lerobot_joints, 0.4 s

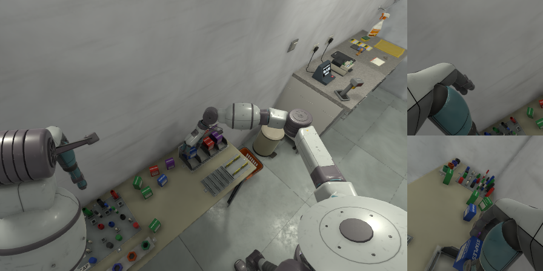R joints 109 39 -97 84 119 -54 -53, 771 -79 161, 1 3 -100, 7 100 3, 46, tips 21 24 153, 34 91 155, 9 91 154. L joints 118 52 -38 88 69 -115 23, 681 423 686, 0 0 -100, -100 0 0, 119, tips 21 14 152, 30 -130 154, 6 -130 154. Torso joints 492. Base. Camera 280 344 1197, 41 -42 -81, -63 -77 8
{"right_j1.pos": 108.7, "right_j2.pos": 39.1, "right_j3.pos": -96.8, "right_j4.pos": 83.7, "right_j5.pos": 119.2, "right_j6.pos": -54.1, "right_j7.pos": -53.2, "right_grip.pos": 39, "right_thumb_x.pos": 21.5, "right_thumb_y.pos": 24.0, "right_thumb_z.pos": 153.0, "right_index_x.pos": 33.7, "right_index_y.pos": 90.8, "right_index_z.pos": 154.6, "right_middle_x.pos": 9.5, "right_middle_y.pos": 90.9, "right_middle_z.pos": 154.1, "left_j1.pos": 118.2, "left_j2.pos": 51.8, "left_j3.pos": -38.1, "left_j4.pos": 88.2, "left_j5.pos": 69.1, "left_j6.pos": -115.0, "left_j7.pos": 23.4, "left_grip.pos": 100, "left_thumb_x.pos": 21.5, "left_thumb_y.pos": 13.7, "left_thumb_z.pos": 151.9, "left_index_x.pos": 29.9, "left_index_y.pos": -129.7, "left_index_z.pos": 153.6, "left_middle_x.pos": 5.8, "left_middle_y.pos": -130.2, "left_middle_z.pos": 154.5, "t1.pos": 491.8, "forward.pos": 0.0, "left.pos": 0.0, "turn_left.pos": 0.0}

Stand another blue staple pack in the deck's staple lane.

{"right_j1.pos": 105.9, "right_j2.pos": 37.8, "right_j3.pos": -95.1, "right_j4.pos": 80.1, "right_j5.pos": 120.3, "right_j6.pos": -58.0, "right_j7.pos": -61.1, "right_grip.pos": 26, "right_thumb_x.pos": 22.2, "right_thumb_y.pos": 33.8, "right_thumb_z.pos": 151.4, "right_index_x.pos": 33.6, "right_index_y.pos": 85.0, "right_index_z.pos": 153.8, "right_middle_x.pos": 9.2, "right_middle_y.pos": 85.3, "right_middle_z.pos": 152.6, "left_j1.pos": 118.3, "left_j2.pos": 51.8, "left_j3.pos": -38.1, "left_j4.pos": 88.2, "left_j5.pos": 69.1, "left_j6.pos": -115.1, "left_j7.pos": 23.4, "left_grip.pos": 100, "left_thumb_x.pos": 21.5, "left_thumb_y.pos": 13.7, "left_thumb_z.pos": 151.9, "left_index_x.pos": 29.9, "left_index_y.pos": -129.7, "left_index_z.pos": 153.6, "left_middle_x.pos": 5.8, "left_middle_y.pos": -130.2, "left_middle_z.pos": 154.5, "t1.pos": 491.6, "forward.pos": 0.2, "left.pos": 0.0, "turn_left.pos": 0.0}
